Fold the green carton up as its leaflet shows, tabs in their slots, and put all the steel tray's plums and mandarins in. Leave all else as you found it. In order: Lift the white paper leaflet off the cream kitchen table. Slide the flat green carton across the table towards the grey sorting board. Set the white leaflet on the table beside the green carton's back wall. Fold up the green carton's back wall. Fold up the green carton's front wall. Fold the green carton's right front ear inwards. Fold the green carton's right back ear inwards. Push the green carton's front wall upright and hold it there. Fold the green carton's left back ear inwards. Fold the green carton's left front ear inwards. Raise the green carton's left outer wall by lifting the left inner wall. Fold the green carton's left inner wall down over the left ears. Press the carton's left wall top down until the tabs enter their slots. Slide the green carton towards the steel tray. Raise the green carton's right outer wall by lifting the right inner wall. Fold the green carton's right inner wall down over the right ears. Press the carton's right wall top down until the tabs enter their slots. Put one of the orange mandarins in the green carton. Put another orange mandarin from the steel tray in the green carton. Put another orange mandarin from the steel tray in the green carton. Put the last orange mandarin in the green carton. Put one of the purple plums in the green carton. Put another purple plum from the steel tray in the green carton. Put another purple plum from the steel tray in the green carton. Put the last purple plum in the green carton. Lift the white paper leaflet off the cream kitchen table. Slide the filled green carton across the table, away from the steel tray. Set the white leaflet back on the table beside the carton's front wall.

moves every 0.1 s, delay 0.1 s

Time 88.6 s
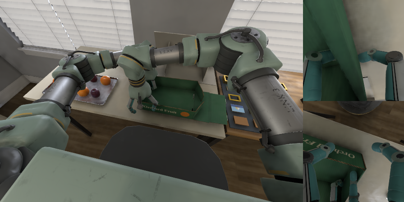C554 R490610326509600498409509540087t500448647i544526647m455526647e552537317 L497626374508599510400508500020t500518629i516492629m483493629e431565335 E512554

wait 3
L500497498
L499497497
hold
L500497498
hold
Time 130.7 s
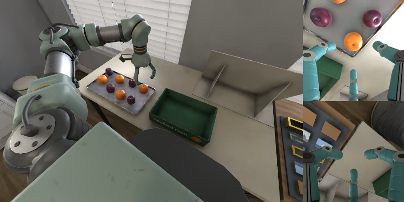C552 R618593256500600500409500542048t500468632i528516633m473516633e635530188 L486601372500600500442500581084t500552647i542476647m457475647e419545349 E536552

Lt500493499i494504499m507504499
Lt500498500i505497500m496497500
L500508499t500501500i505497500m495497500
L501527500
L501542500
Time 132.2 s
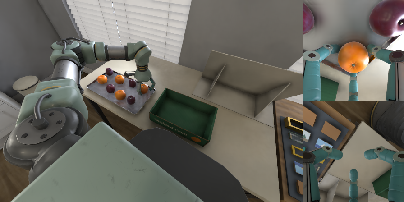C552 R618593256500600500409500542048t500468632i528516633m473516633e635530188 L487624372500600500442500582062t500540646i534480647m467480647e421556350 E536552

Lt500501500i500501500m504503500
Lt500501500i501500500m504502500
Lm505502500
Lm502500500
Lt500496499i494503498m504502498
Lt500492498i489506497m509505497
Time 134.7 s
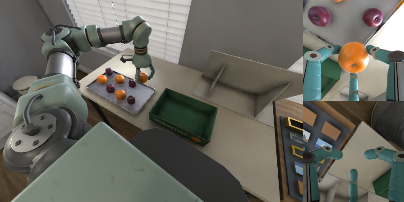C552 R618593256500600500409500542048t500468632i528516633m473516633e635530188 L487602372500600500442500582053t500537646i532482646m473485646e420546350 E536552

L544496465502499492500e519502508
Re501501502 L563494450503499488500e531506512
L569494445503499487500e539508514
L570494443503499487500
L570494443503499487500
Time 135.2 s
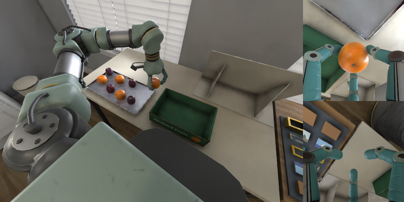C552 R618593256500600500409500542048t500468632i528516633m473516633e635530188 L506601358512599504442504581053t500537646i532482646m473485646e428548353 E536552

L570494443503498486500
L570494444503498486500
L570494444502498486500
L570496445502499487500
L566507451502499488500
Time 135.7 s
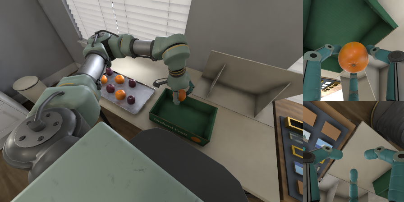C552 R618593256500600500409500542048t500468632i528516633m473516633e635530188 L539599335530595509441511580053t500537646i532482646m473485646e458553358 E536552

L561521461502499490500e562523493
L549540477501499493500
L537553491
L526556500i488508496m512504496
L519550504t500493499i491506498m509503498
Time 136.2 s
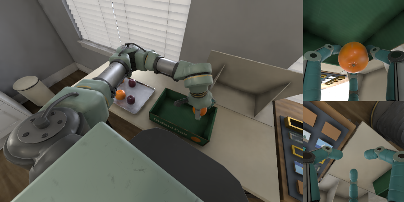C552 R617593256500600500409500542048t500468632i528516633m473516633e634530188 L558611326538592511441515580053t500537646i532482646m473485646e475562356 E536552

L511534504t500498499i497502499m503501499
Lt500501500i500499500m499500500
Lt500502500i501499500m498499500
Lt500503500i502498500m497499500
Lt500503500i503498500m497499500
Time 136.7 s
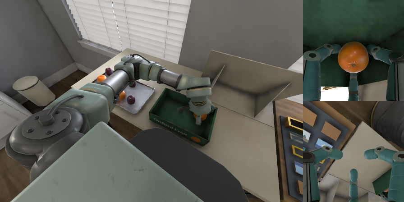C552 R618593256500600500409500542048t500468632i528516633m473516633e635530188 L562622327539591511442515580058t500539646i534481647m471483646e477572353 E536552

Lt500503500
Lt500499500i501499500
L497496499t500499500
L491479497
L483460495
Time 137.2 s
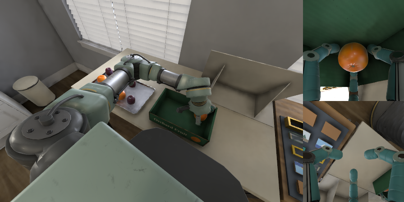C552 R618593256500600500409500542048t500468632i528516633m473516633e635530188 L562622327539591511442515580062t500540646i536479647m469483646e477572353 E536552

L473441495
L463435496500501501500t500501500i501500500m497498500e477453512
L446447506500502504500t500502500m495497500
L431466517499502507500t500503500i502499500m494496500
L419485526498503509500
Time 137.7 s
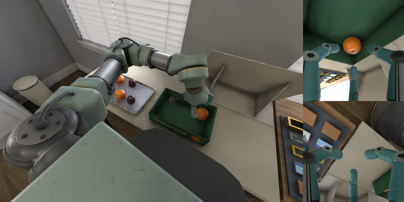C552 R617593256500600500409500542048t500468632i528516633m473516633e634530188 L545600327536593511442513581067t500542646i536479647m465480646e465555358 E536552

L415494530497503510500t500503500i502498500m496497500
L413499531497503510500i502499500
L413499532498503511500t500503500i502499500m497498500
L413500532498503511500i502499500
L414500532498503511500t500502500i503499500m498499500
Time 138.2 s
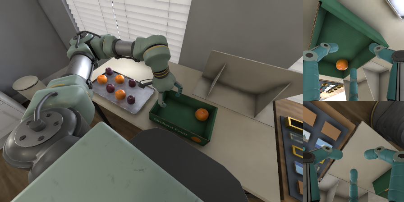C552 R618593256500600500409500542048t500468632i528516633m473516633e635530188 L511599339524597506444508583075t500546646i539478646m461477646e430551354 E536552

L414500531498503511500i502499500
L414500531498504511500t500502500i502499500m498499500
L414500531498504511500
L414500532498504511500t500503500i502498500m498499500
L414500531498503511500
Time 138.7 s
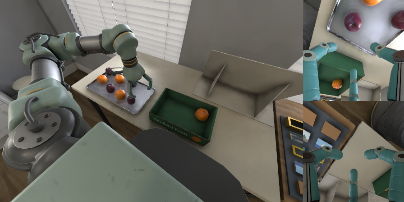C552 R618593256500600500409500542048t500468632i528516633m473516633e635530188 L476600352510600502447503585080t500548646i541476646m459476646e402549339 E536552

L418500529498503510500
L440500521499502508500
L466499511
L487499504500501502500
hold
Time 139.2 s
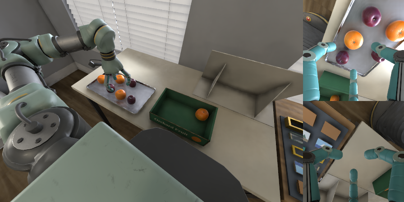C552 R618592256500600500409500542048t500468632i528516633m473516633e635530188 L454600359501600500449500586082t500549646i542475646m458476646e391548329 E536552

hold
hold
L500518498500504500500i501500500m499499500
L500537498500508500500
L500550497500508500500
L500550498500506500500i499500500m501500500
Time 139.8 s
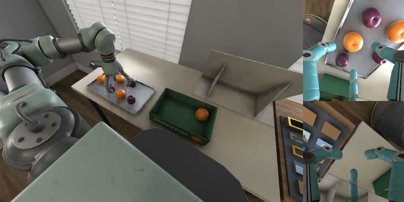C552 R618593256500600500409500542048t500468632i528516633m473516633e635530188 L454607360500600500454500589083t500550646i543475646m457475646e391550328 E536552

L500544498t500496500i495503500m505503500
L500536499i497502500m503502500
L500524499t500495500i496503500m504503500
Lt500495500i496503500m504503500
Lt500495500i496502500
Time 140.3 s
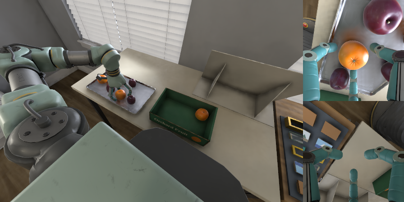C552 R618593256500600500409500542048t500468632i528516633m473516633e635530188 L454623359500600500457500590074t500545646i539478646m461477646e391552329 E536552

Lt500496500i496502500m504502500
Lt500496500i496502500m504502500
Lt500496500i496502500m504502500
Lt500496500i496502500m504502500
Lt500496500i496502500m504502500
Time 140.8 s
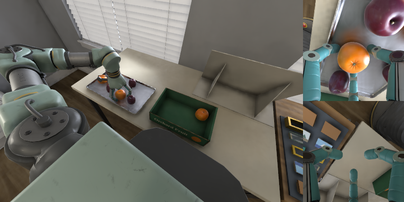C552 R618593256500600500409500542048t500468632i528516633m473516633e635530188 L454624359500600500457500590061t500539646i534480647m467481646e391552329 E536552

Lt500501500i501500500m504502500
Li501500500m504502500
Lm504502500
Lm504502500
Lt500497500i496502499
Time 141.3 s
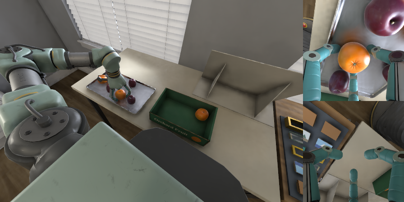C552 R618593256500600500409500542048t500468632i528516633m473516633e635530188 L454624359500600500457500590059t500539646i534480647m471483646e391552329 E536552

Lt500493499i491505498m507504498
Lt500489498i486508496m511507496
L500496499
L500481499
L500462499m511506496
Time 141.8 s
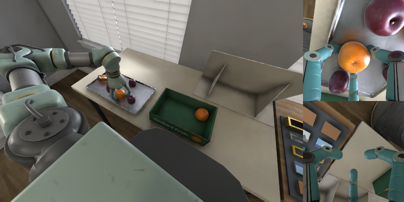C552 R618593256500600500409500542048t500468632i528516633m473516633e635530188 L454624359500600500457500590054t500537646i532481646m473484646e391552329 E536552

L500442499i489507497
L500433499
L500447498
L500468498
hold
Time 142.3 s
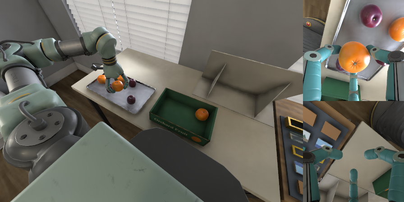C552 R618593256500600500409500542048t500468632i528516633m473516633e635530188 L454604359500600500457500590054t500537646i532482646m473485646e391549328 E536552

hold
hold
hold
Re500499501 L523497487498492499500e513496513
L546496475495484497500
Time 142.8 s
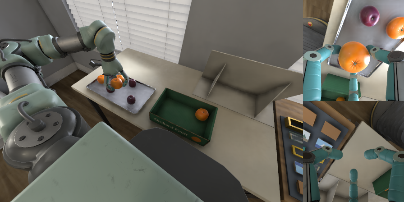C552 R618593256500600500409500542048t500468632i528516633m473516633e635530188 L455601359501600499456501590054t500537646i532482646m473485646e391549329 E536552

L565495464492478496500
L571495461491475495500
L573496459490474495500
L573496458490474494500
L573495458490474494500
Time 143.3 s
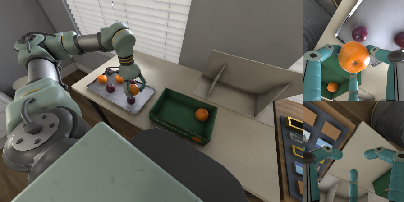C552 R618593256500600500409500542048t500468632i528516633m473516633e635530188 L483600344509599490430513570054t500537646i532482646m473485646e408548343 E536552

L573495458490474494500
L573495458490473494500
L573495458490473494500
L572495458490473494500
L571495459491474494500
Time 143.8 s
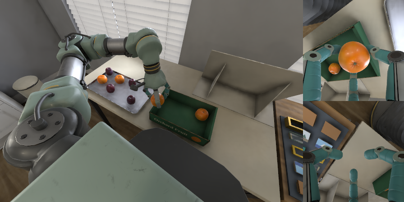C552 R618593256500600500409500542048t500468632i528516633m473516633e635530188 L510599330520596483413525542054t500537646i532482646m473485646e428553353 E536552

L565496462491476495500
L558497467492479495500e562524504
L552499470493482496500e564548495
L547512472494484496500e563570484
L544528473495487497500e557581475
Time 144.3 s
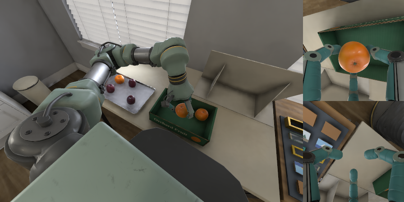C552 R618593256500600500409500542048t500468632i528516633m473516633e635530188 L535598316531593481407534511054t500537646i532482646m473485646e454563357 E536552

L537545478497491498500e539573472
L530554482498495499500e523558474
L522553487
L516546489500499499500t500493498i491504498m508504497
L509529493t500498499i497501499m503501499
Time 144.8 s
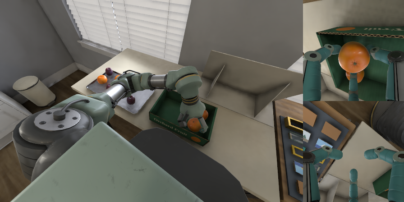C552 R618593256500600500409500542048t500468632i528516633m473516633e635530188 L550618308535591480407536500054t500537646i531482646m473484646e471592347 E536552

L504515496t500501500i501500500m499500500
Lt500502500i502499500m498499500
Lt500504500i503499500m497498500
Lt500505501i503499500m497498500
Lt500505501
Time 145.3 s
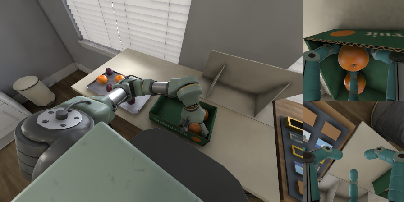C552 R618593256500600500409500542048t500468632i528516633m473516633e635530188 L551622307536591481407536500060t500538646i535480646m470483646e471595345 E536552

Lt500506501
Lt500506501
Lt500507501
L497497501t500507501
L491482504t500508501
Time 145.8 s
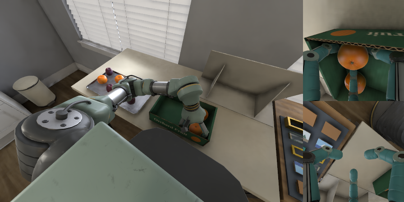C552 R618593256500600500409500542048t500468632i528516633m473516633e635530188 L551622307536591481407536500062t500539646i536480646m469482646e471595345 E536552

L484464508t500508501
L477444513t500501501
L470437517t500497500i500499500m496498500
L459447528501501502500t500496500m495497500
L448464539503501505500t500498499i501499500m495497500
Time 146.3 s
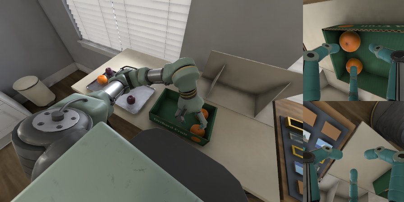C552 R618593256500600500409500542048t500468632i528516633m473516633e635530188 L544606312536591481407537500067t500544647i536479646m467481646e468586350 E536552

L440482549504501506500
L435492554504501507500t500501500i502499500m497498500
L434497556504501507500
L433499557504501508500t500502500i502499500m498499500
L433500557504501508500
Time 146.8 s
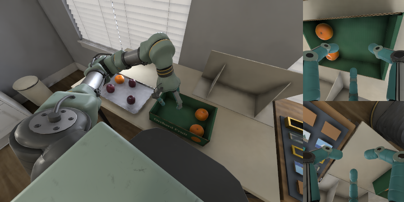C552 R618593256500600500409500542048t500468632i528516633m473516633e635530188 L518600334527595485404528503072t500544647i538478646m462478646e438572353 E536552

L433500556504501507500t500502500i502499500m498499500
L434500556504501507500
L434500556505500507500t500502500i502499500
L434500556505500508500
L434501557505501508500t500502500i502499500m498499500
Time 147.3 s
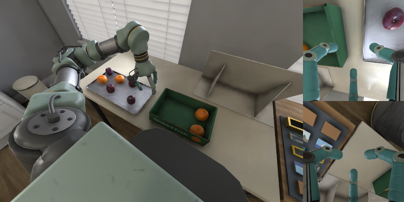C552 R618593256500600500409500542048t500468632i528516633m473516633e635530188 L493600354518598490402519505076t500546646i540477646m460477646e419563348 E536552

L434501557505501508500
L433500556505501508500t500502500i502499500m498499500
L433500556505501507500
L434500556505501507500t500502500i502499500m498499500
L434501556505501508500
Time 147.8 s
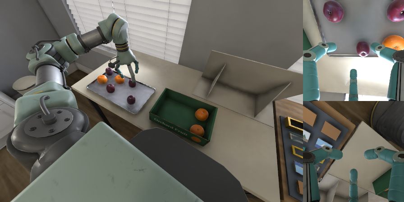C552 R618593256500600500409500542048t500468632i528516633m473516633e635530188 L466601377508600495401508507080t500549646i542476646m459476646e406556341 E536552

L437500553505501508500
L454500538
hold
hold
L498498501
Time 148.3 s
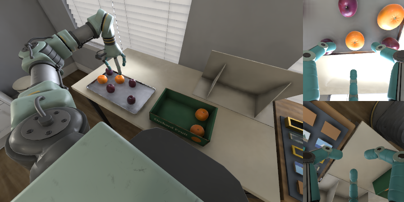C552 R618593256500600500409500542048t500468632i528516633m473516633e635530188 L447602394501600499400501508083t500550646i543475646m457475646e403553339 E536552

hold
hold
L500517498
L499535498
L498548498
L498549498i499500500m501500500
